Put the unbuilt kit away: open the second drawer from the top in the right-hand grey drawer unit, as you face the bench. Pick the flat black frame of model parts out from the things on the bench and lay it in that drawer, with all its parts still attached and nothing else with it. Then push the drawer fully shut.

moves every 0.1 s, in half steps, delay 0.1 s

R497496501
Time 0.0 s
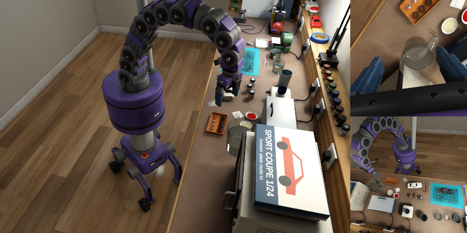C544 R549682464500600500577500563094e503595492

B498505500
B492517500
R500498504 B486531500
B481541500
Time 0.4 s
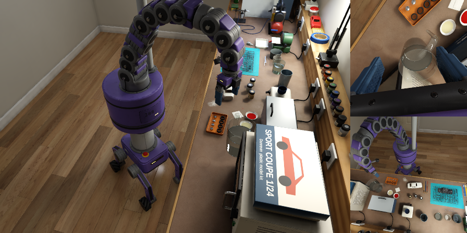C544 R551682469501600501577499563094e507595499

B480545500
B482540500
B487527500
B494511500
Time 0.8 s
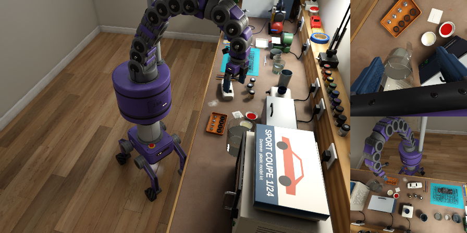C544 R563682490499600500577501563094e516595516

hold
hold
hold
hold
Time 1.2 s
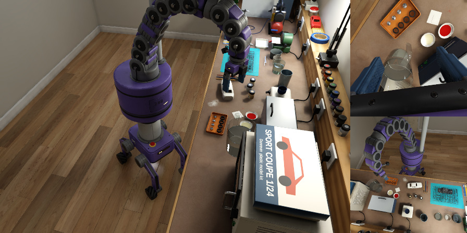C544 R559682487500600501577499563094e513595515

hold
hold
hold
hold
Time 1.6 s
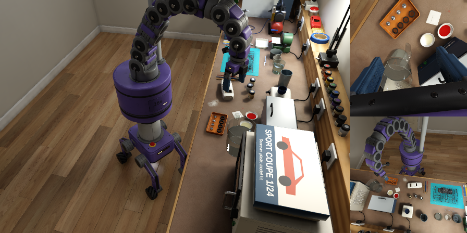C544 R561682488500600500577500563094e515595516

hold
R476504490501502498460
R453512478500506494460
R429518468500510489460
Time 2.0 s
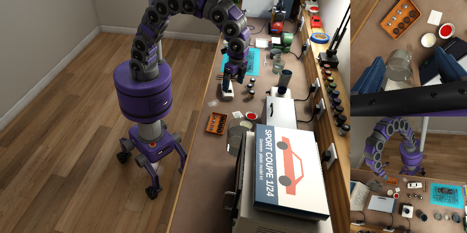C544 R556684486502600501579498562079e511595514

R415522460500512489460
R406524456502514490468
R404528455502514490500
R406528456501514487500
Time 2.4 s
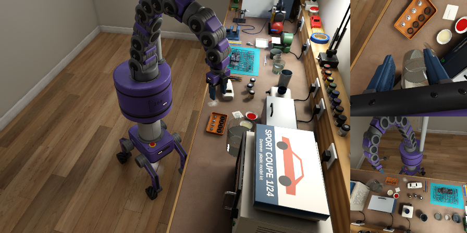C544 R537690476510599501584490554043e492594506

R406526456500514489500
R406524456500512489500
R406528456500512489500
R406530456500514489500
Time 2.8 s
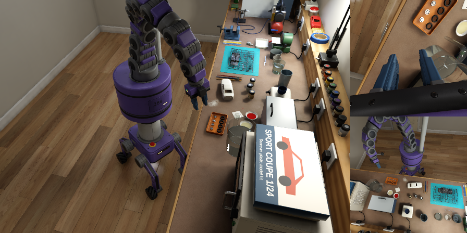C544 R517696466520598500587482545038e472597498

R407536459503516488500
R415542455501516487500
R419550455501516487500
R426562460501516487500
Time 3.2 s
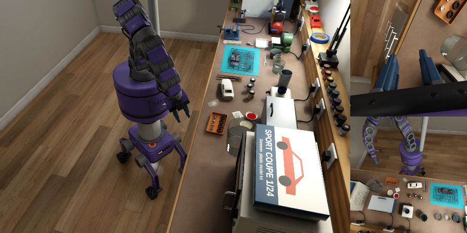C544 R499707456530596499590472534038e451606489

R434570461500518485500
R447578467500520485500
R458586467502520486500
R469592470502518486500
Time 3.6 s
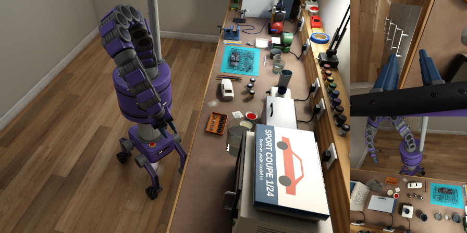C544 R487724447540591496590461521038e435622480

R479598474500518485500
R491600479500518485500
R501602483500518485500
R507600483500518485500e488610482
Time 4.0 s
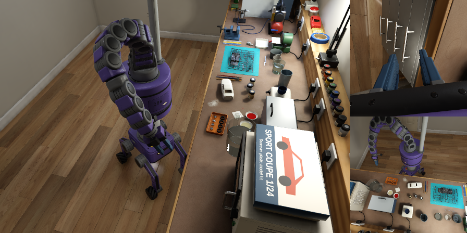C544 R484747441551586491586450508038e426646474

R510600487501518487500e503602488
R509590489500516489500e514590488
R510578491499512491500e523574488
R506576490499512491500e528566479
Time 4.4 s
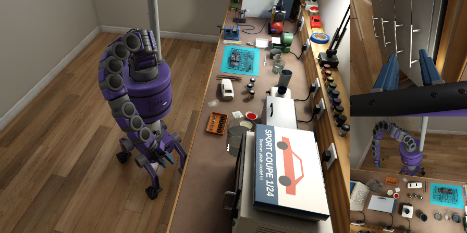C544 R485767438557581486581442498038e428666472

R510576491500514489500e532568475
R509576489500514489500e538570477
R509576489500514489500e545574482
R508578486499514491500e555580482
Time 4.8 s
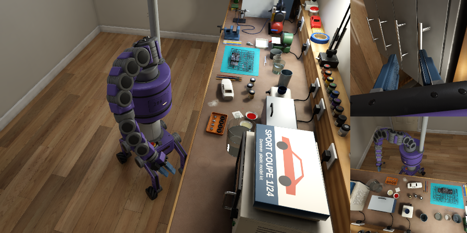C544 R487785436562576481575435488038e436682467

R508570486498512490500e550576484
R508554490498510490500e536564487
R506534496500508494500e523544488
R503514497
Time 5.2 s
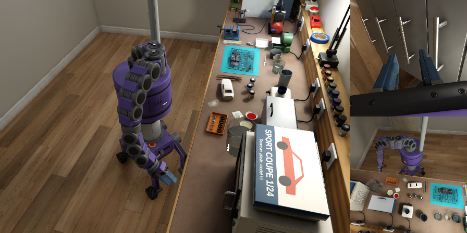C544 R488798433565572476570431483038e444696464

hold
R499496502498500499500
R501496503
hold
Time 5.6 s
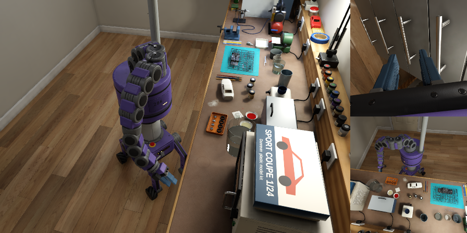C544 R488799433565571475570430483038e444696464

hold
R499496502
R501494503
R500494504
hold
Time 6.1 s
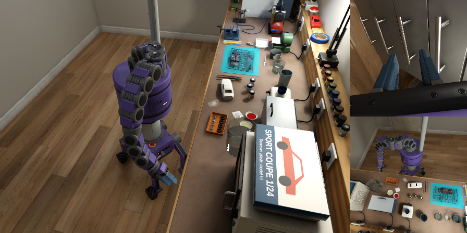C544 R489798433565571475570430483038e444696464

hold
hold
R500502500
R500512500e501516498
R501520503e498524499
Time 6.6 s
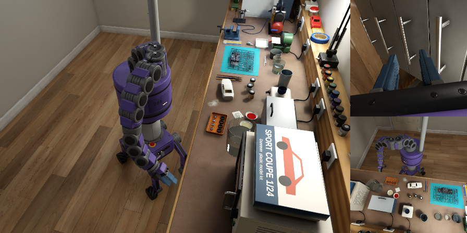C544 R489800433565572475570430483038e444698464

R501514503e498518499
hold
R499498502
hold
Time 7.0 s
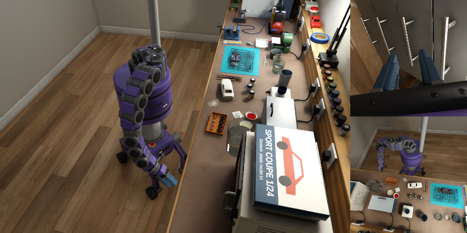C544 R489802433566571475570430483038e444700464

hold
hold
R512514492e520516489
R527534481e545538476
R542554472500502500500e571560476
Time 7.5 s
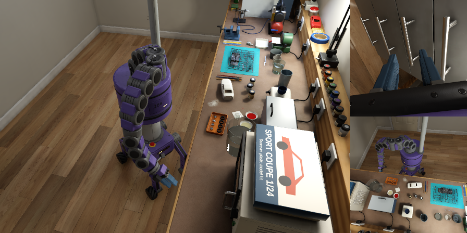C544 R490805432565572475570430483038e448704461

R553566466
R555568467499502502500
R552560470
R544548477498502499500e530556485
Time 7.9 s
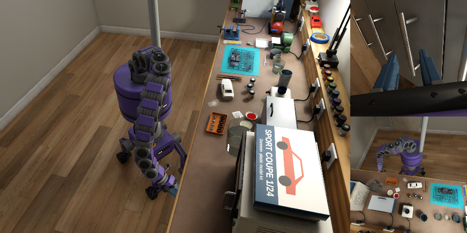C544 R501820424565572475570431482038e465720459

R537538485e510540480
R527530492e512534492
R524524495e512532497
R515508495
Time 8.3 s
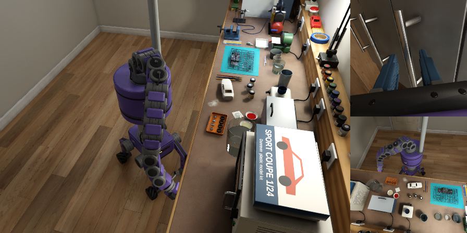C544 R509828421565572475570431482038e467728456

hold
R501496503
R501498503500500500462
hold
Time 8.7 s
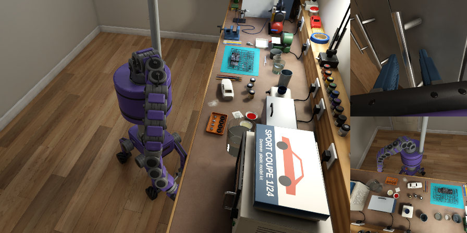C544 R510829420565572474570431482038e468728456

R500496500
hold
hold
hold
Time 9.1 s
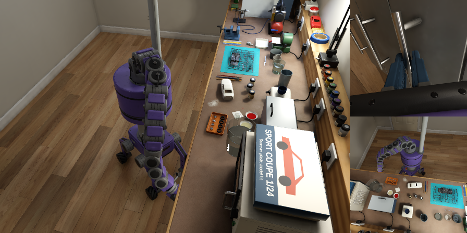C544 R510829420565572474570431482012e467728456

R498496504
R482496506
R462496512
R436496519e445496496
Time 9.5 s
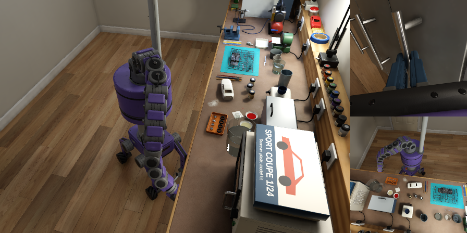C544 R509829420565572474569430482012e466728456

R413496526e422492493
R401496528
R403496529
R401496530
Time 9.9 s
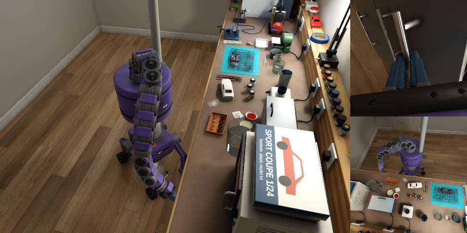C544 R491829425565572474570430482012e449727456

R399496529e407498509
R401496528e407494509
R399496529e409500516
R401496530e408496518
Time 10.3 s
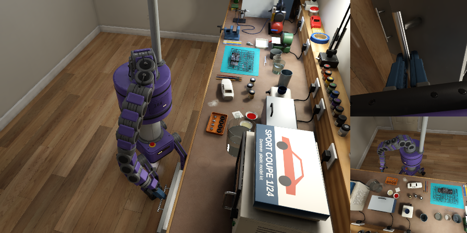C544 R469829430565572475570431482012e429726459

R401494528e409502520
R399494529
R401494530e417502528
R401494528e412500528
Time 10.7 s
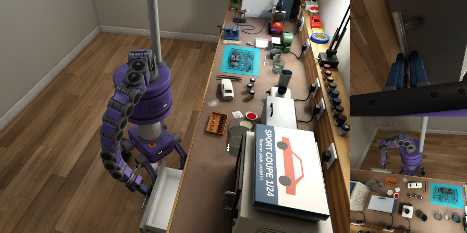C544 R447829436565572475570430482012e410726464

R401494528e409498531
R401494528e412504534
R401494528e415504538
R407494526e428506537
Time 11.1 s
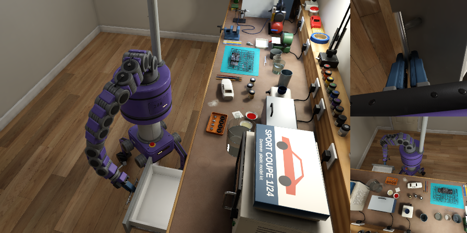C544 R426829442565572475570431482012e391727471

R414494524e432506537
R433494520e444506531
R453494513497502501526e458506523
R477494508
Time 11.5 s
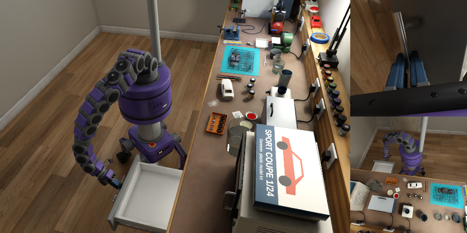C544 R409829446565572476570431482012e379728477

hold
hold
hold
hold
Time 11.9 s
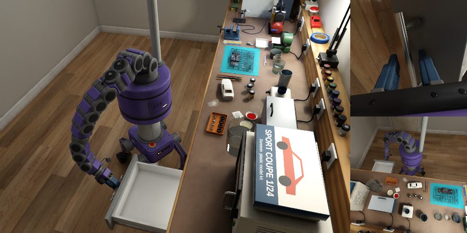C544 R407829447565572474570431482038e378727478

R497494501
R487478505
R476456511
R468430515501500503500
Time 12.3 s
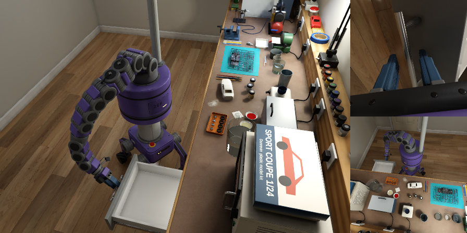C544 R404824448564572474570431482038e375723478

R467412521505498504500
R484406517509498510500
R506408511513496516500
R521406507514496519500
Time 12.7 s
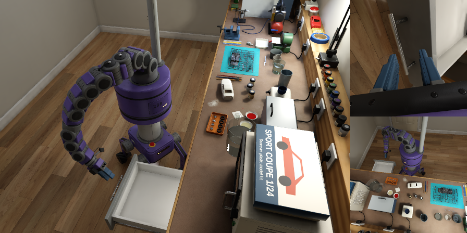C544 R401805451558578479576438479038e373699479

R530404506516496520540
R540402504516496520540
R547404502516494520540
R552406500516494520538
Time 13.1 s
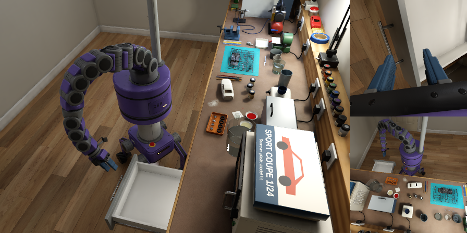C544 R409785451546588489585453476059e383672475

R557410498516496520500
R564414499516496520500
R565416495516496520500
R568416494516496518500
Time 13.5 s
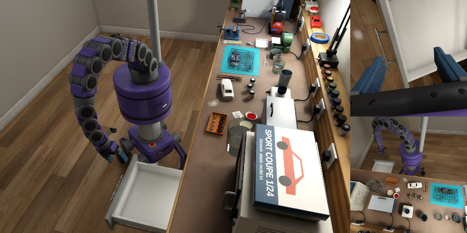C544 R422766451532595500592470474088e408650468

R568418494515496517500
R570418495515496517500
R570416495514496519500
R570418495515498517500
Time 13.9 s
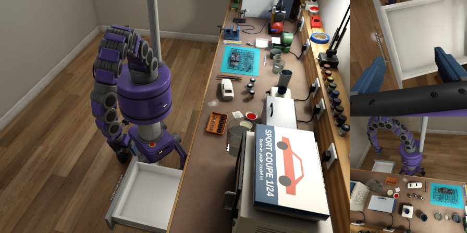C544 R437748449517598511596486474088e438634468

R565422495515498517500e619468515
R554436496513498514500
R542454498509498510500
R523472501507498505500
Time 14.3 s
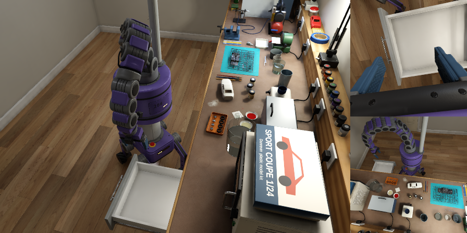C544 R448735448505598519597500474088e459628472

R510486502
hold
hold
R518480503
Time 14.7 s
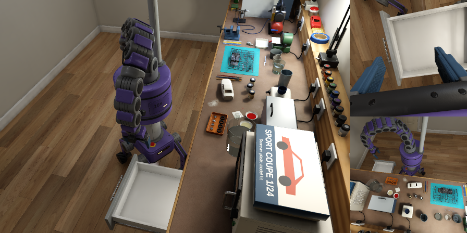C544 R450734448505598521597501475088e460628472

R537460505
R555440508
R567430511503500499500
R575422512
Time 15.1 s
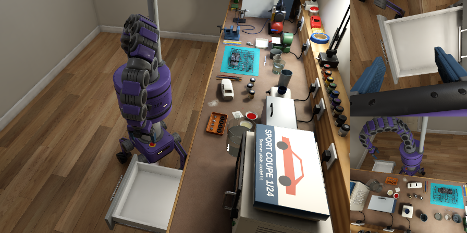C544 R461722449505598521597501475088e468621478

R576420510503500499500
R579422514
R580428516503500497500
R584434527505500498500
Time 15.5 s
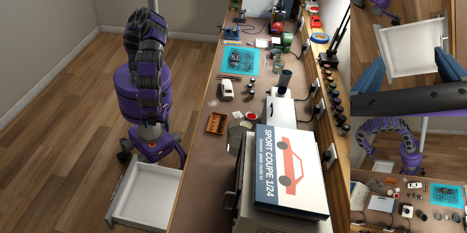C544 R478706452505597522597500475088e478612487

R588444533
R593456541504500500500e553488540
R592468550505500498500e553496540
R593480558506500496500
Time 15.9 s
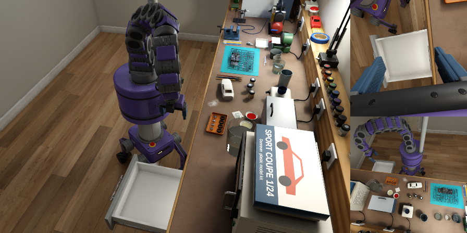C544 R497696460506597525597501475088e489609496

R591488562505500498500
R590494564505500498500
R589498566505500498500
R587498567505500498500
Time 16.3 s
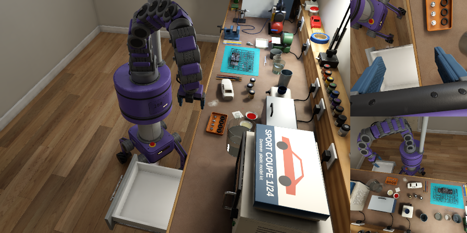C544 R517695474507596528597500475088e500608507

R586498569505500498500
R585498572505500498500
R582498574505500498500e542512550
R577496576505500498500e538512549
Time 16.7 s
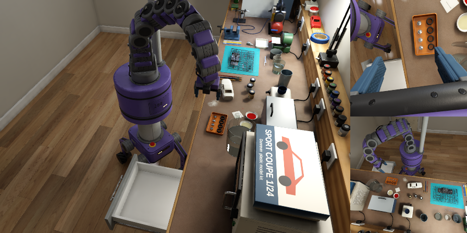C544 R536695490507595531597501475088e510610517

R575496579505500498500e535510545
R572496580505500498500
R569496583505500498500
R566496586506500496500
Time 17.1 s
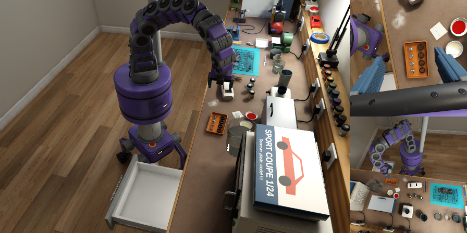C544 R552695508508594534597501476088e517611529

R563496587
R558496589505502498500
R554496592505500498500
R552498593505500498500
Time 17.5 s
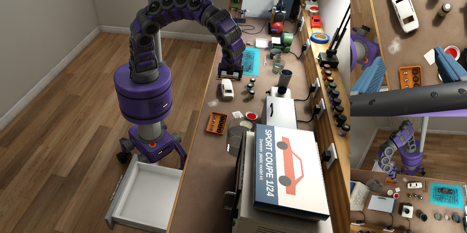C544 R566694528509592537597501475088e522612541

R552498593505500498500
R551496595505500498500
R550496593505500498500
R551496595506500496500
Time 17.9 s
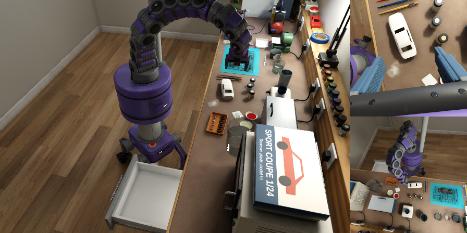C544 R578694549509591541597501476088e526614551

R548498596
R545500599503500497500
R541502600505500498500
R536504600506500496500
